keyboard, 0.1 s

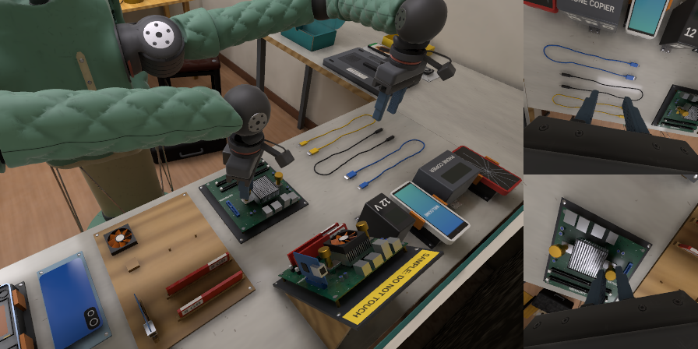R -18 519 461, 0 100 0, -27 0 -96, 19. L 306 413 624, 0 100 0, -81 0 -58, 44. Camera 583, 2 71 70, 100 -3 0

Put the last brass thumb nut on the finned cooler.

R> e12 x6
